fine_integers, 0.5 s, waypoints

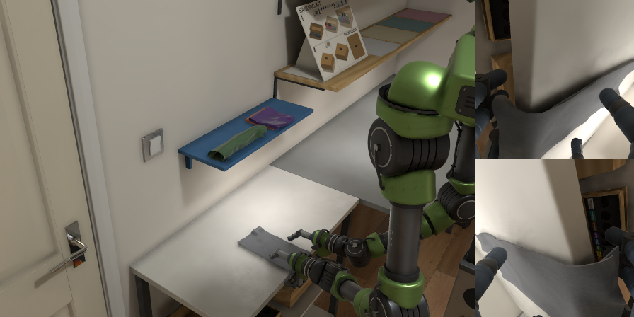R 451 -41 -12, 69 9 -72, -72 16 -67, 99, tips 0 -58 146, 12 58 147, -12 57 147. L 444 64 -7, 67 -22 -71, 74 12 66, 93, tips 0 55 146, 12 -55 147, -12 -55 147. Camera -189 1071 1093, 55 -67 -50, -76 -64 1
45121,-4081,-1184,-16206,18387,-5509,9870,0,-5823,14569,1152,5766,14689,-1152,5747,14664,44373,6396,-711,16712,17263,4325,9281,0,5514,14569,1151,-5494,14691,-1151,-5458,14671

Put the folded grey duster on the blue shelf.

43976,-3976,-241,-16200,18382,-5520,8640,0,-5110,14568,1151,5133,14685,-1151,4959,14660,43742,6347,136,16699,17261,4333,8044,0,4838,14566,1152,-4953,14688,-1152,-4774,14669
